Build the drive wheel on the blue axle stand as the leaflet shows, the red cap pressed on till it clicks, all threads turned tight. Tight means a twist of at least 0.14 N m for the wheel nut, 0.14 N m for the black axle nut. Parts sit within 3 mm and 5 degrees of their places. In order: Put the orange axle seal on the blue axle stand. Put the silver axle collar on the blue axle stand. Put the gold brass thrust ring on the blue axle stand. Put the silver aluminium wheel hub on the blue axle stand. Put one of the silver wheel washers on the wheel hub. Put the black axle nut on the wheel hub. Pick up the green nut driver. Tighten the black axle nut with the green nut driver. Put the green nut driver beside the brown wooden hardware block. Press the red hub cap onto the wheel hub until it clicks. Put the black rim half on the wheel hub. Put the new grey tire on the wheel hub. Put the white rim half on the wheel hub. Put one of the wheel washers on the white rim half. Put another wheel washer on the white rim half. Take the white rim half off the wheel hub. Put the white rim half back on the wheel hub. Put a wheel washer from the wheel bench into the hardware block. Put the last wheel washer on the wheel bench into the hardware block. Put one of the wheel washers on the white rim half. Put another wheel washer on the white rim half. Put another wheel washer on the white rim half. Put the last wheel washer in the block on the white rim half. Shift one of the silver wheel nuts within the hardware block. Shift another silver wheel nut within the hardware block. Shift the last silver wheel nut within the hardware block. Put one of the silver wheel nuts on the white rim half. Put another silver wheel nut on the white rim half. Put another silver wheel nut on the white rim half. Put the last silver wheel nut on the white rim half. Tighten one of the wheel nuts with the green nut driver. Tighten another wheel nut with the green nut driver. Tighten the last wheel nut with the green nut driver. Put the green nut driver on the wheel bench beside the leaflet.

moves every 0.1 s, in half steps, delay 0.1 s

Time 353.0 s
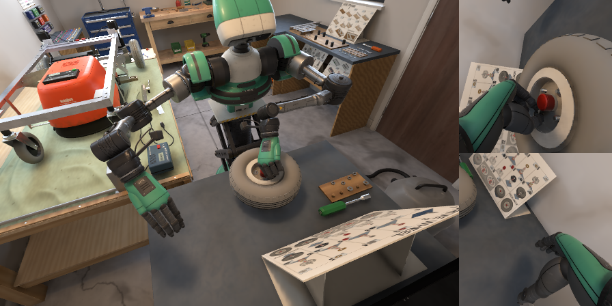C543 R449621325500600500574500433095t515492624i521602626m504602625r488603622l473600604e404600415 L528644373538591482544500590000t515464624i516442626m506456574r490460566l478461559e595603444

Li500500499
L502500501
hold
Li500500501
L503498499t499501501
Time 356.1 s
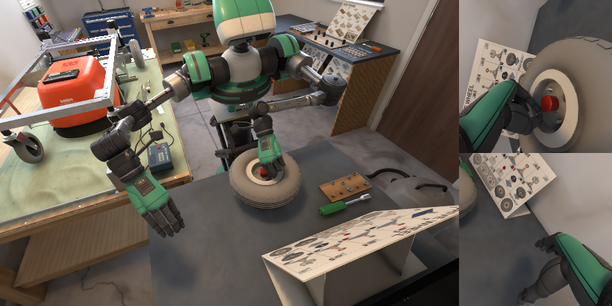C543 R449621325500600500574500433095t515492624i521602626m504602625r488603622l473600604e404600415 L529642375542591493515501599000t514464624i516442626m506456574r490460566l478461559e588602441

hold
hold
Lt498503500
hold
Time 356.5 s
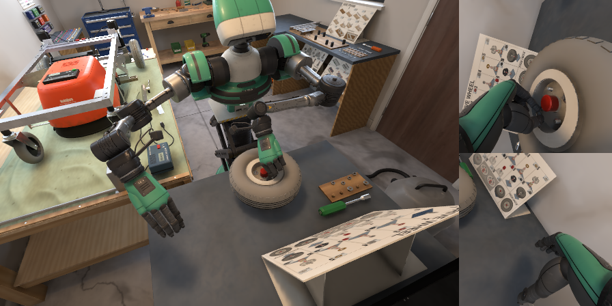C543 R449621325500600500574500433095t515492624i521602626m504602625r488603622l473600604e404600415 L529642376542591495510501599001t515465625i516442626m506456574r490460566l478461559e587602440

hold
L500500500501496498500
L500498500503490499500
L499498502502486501500t498502500
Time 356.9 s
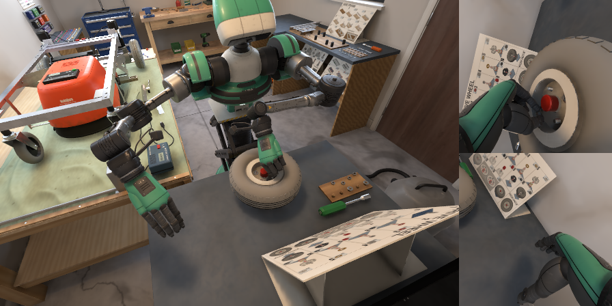C543 R449621325500600500574500433095t515492624i521602626m504602625r488603622l473600604e404600415 L529642376542591496509500600001t515465625i516442626m506456574r490460566l478461559e587602440

L499500502502482501500
L499500502504478500500t498501500
L501500503504476500500t499500500
L498498504504478502500
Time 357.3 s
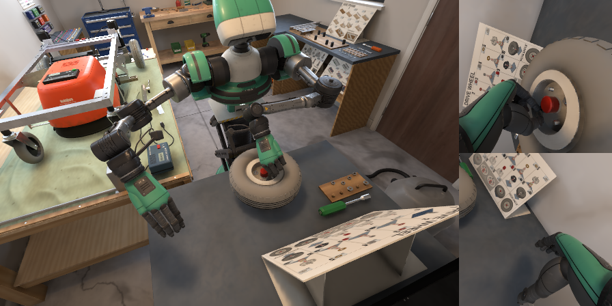C543 R449621325500600500574500433095t515492624i521602626m504602625r488603622l473600604e404600415 L529642376542591503496498600002t514466625i516442626m506456574r490460566l478461559e583603439

L499498502502480501500t501498500e480494491
L499500502503482499500
L499500502503484499500e484486491
L499500502502490501500
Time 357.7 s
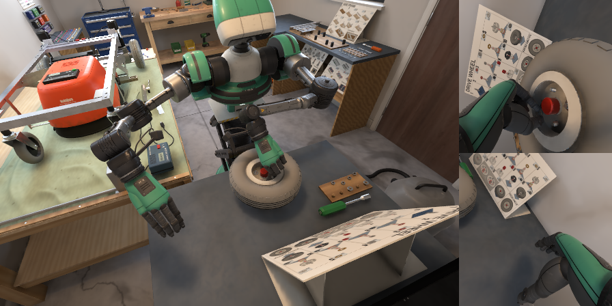C543 R449621325500600500574500433095t515492624i521602626m504602625r488603622l473600604e404600415 L529642377541591511482496598001t514465625i516442626m506456574r490460566l478461559e579602437

hold
hold
L499498502
hold
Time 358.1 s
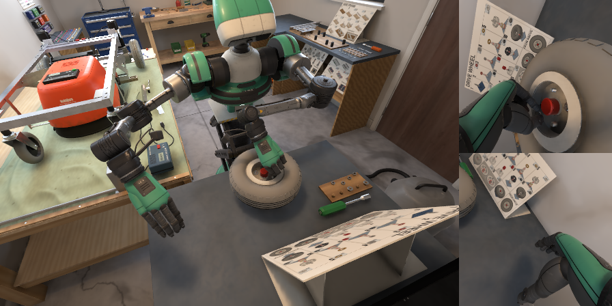C543 R449621325500600500574500433095t515492624i521602626m504602625r488603622l473600604e404600415 L529642377540591514477495597000t514464624i516442626m506456574r490460566l478461559e578601436

hold
hold
L497498501500498500500e496492498
L496498500500494500500e493484497
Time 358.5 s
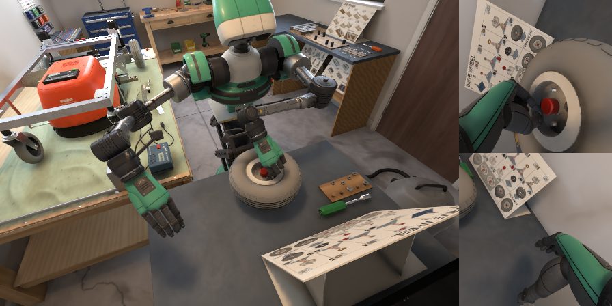C543 R449621325500600500574500433095t515492624i521602626m504602625r488603622l473600604e404600415 L528642377540591514477495597000t514464624i516442626m506456574r490460566l478461559e578601436

L495498502500488500500e487478494
L497500503502484501500e485474494
L498502504502480501500e482474492
L498502504502476501500e479476493
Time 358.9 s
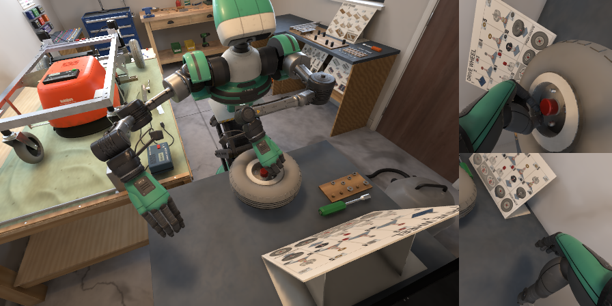C543 R449621325500600500574500433095t515492624i521602626m504602625r488603622l473600604e404600415 L528642377539591518468495595000t514464624i516442626m506456574r490460566l478461559e575597435

L499502506502478501500
L500502504502484501500e486486496
L500504504500490500500
L499502502500494500500
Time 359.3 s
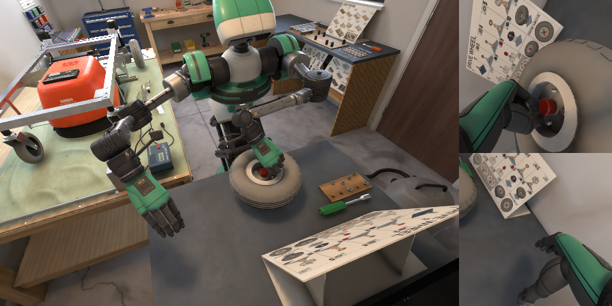C543 R449621325500600500574500433095t515492624i521602626m504602625r488603622l473600604e404600415 L527643379535590524456494589000t514464624i516442626m506456574r490460566l478461559e572593434

hold
L500500500500498500500
hold
hold
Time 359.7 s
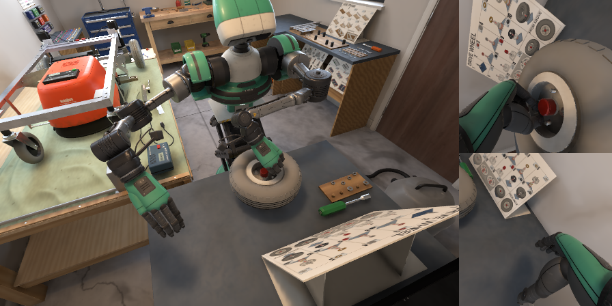C543 R449621325500600500574500433095t515492624i521602626m504602625r488603622l473600604e404600415 L527643379535590524453494588000t514464624i516442626m506456574r490460566l478461559e571593434

L502498501
L504498502
L505498502
L505500502
hold
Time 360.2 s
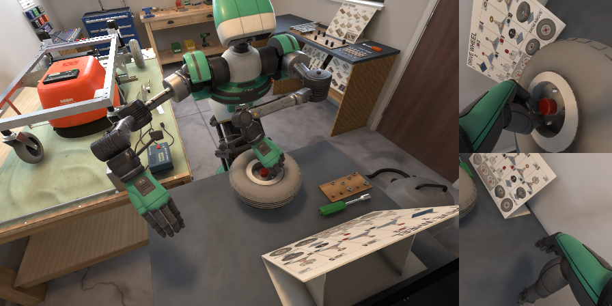C543 R449621325500600500574500433095t515492624i521602626m504602625r488603622l473600604e404600415 L528643379535590524454494588000t514464624i516442626m506456574r490460566l478461559e572593434

L504500502
hold
L504498500i500499500
hold
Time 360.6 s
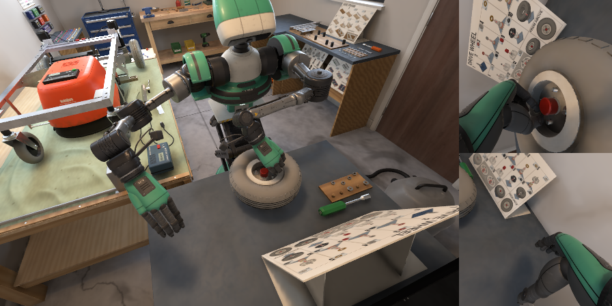C543 R449621325500600500574500433095t515492624i521602626m504602625r488603622l473600604e404600415 L528643379535590524454494588000t514464624i516443626m506456574r490460566l478461559e572593435

Li499498500
Li499497500
Li499496500
hold
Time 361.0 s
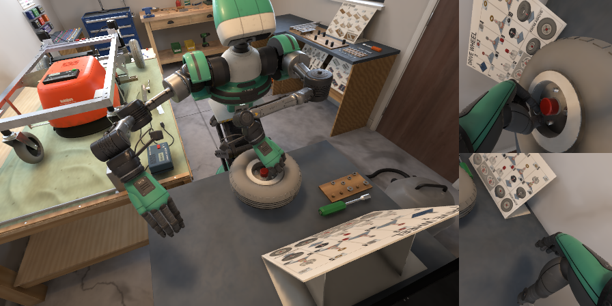C543 R449621325500600500574500433095t515492624i521602626m504602625r488603622l473600604e404600415 L528643379535590524454494588000t514464625i516444625m506456574r490460566l478461559e572593435

Li499496501
hold
L502498501i499495502
hold
L504496502
L504494502
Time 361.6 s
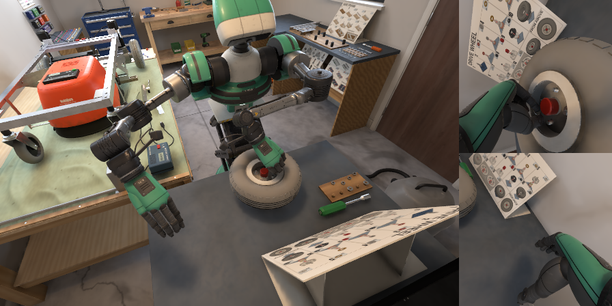C543 R449621325500600500574500433095t515492624i521602626m504602625r488603622l473600604e404600415 L528643379535591524454494588000t514464625i516443625m506456574r490460566l478461559e572593435

L504492502
L504492502i498496501
L504494502
L504494502
